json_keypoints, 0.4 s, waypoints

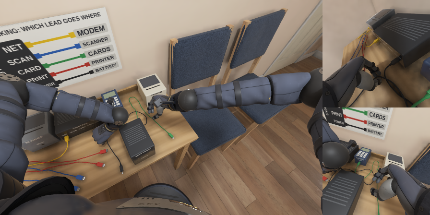R 451 99 162, -22 35 -91, 84 54 0, 20, tips 15 29 124, 24 64 125, 7 65 126, -10 40 66, -21 39 60. L 365 330 32, 11 8 -99, 52 -86 -1, 7, tips 15 -36 124, 24 -57 126, 7 -58 125, -10 -41 62, -22 -40 54. Base. Head 9 54. Camera 122 11 685, 58 9 -81, 15 -99 0
{"right": {"points": [477.5, 57.0, 270.7, 433.7, 88.3, 161.5, 467.5, 109.9, 161.5], "thumb": [14.9, 29.3, 124.0], "index": [23.5, 64.2, 125.1], "middle": [6.7, 64.6, 125.6], "ring": [-9.8, 40.0, 65.8], "little": [-21.4, 38.6, 60.0]}, "left": {"points": [351.5, 321.4, 150.4, 372.3, 318.8, 31.5, 358.3, 342.0, 31.6], "thumb": [15.4, -35.7, 124.2], "index": [24.2, -57.5, 125.5], "middle": [6.7, -58.1, 125.3], "ring": [-9.7, -41.1, 61.6], "little": [-21.6, -40.2, 54.0]}, "base": [0.0, 0.0, 0.000], "head": [0.150, 0.950]}

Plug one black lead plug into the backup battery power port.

{"right": {"points": [477.5, 57.0, 270.7, 433.6, 88.2, 161.6, 467.6, 109.9, 161.5], "thumb": [15.0, 29.3, 123.9], "index": [22.8, 63.9, 125.9], "middle": [7.2, 64.3, 125.6], "ring": [-9.8, 40.3, 65.5], "little": [-21.2, 38.6, 60.0]}, "left": {"points": [348.0, 321.0, 144.9, 373.6, 310.4, 26.0, 350.0, 349.7, 26.2], "thumb": [14.7, -25.9, 124.6], "index": [23.8, -67.4, 125.5], "middle": [6.5, -67.7, 125.2], "ring": [-9.8, -41.1, 64.8], "little": [-21.7, -39.3, 58.1]}, "head": [0.148, 0.950]}
